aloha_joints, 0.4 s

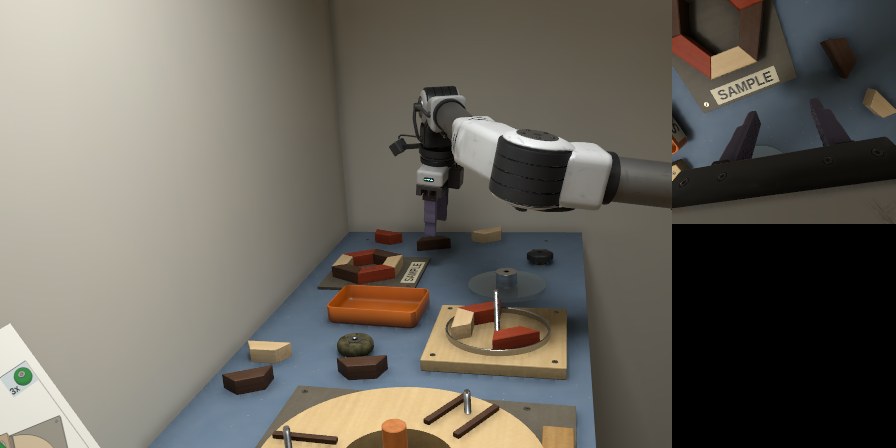R joints -45 101 83 92 81 86 -62, 812 -43 92, 15 -10 -98, 22 -97 13, 62. Torso joints 573. Camera 163 1063 467, 60 -75 -27, -79 -60 -9
[-0.782, 1.763, 1.456, 1.602, 1.418, 1.500, -1.075, 0.56, 0.573]

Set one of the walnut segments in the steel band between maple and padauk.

[-0.375, 1.795, 1.585, 1.124, 1.374, 1.632, -1.438, 0.59, 0.573]
